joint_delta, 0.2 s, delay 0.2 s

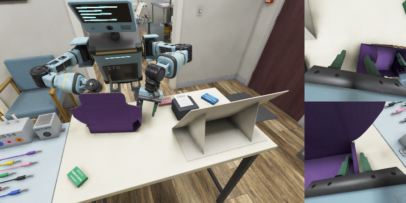R joints 120 34 -96 110 40 -84 86, 613 -155 32, 70 -14 -70, -11 -99 9, 29. L joints 132 31 -96 80 -80 72 -142, 643 136 98, 23 -26 -94, -19 -96 22, 57. Torso joints 342. Base. Camera 1202 92 618, -77 10 -62, 15 99 -2

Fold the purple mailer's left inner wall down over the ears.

R498499489497487507507500 L502509490568425424565508 B500500500
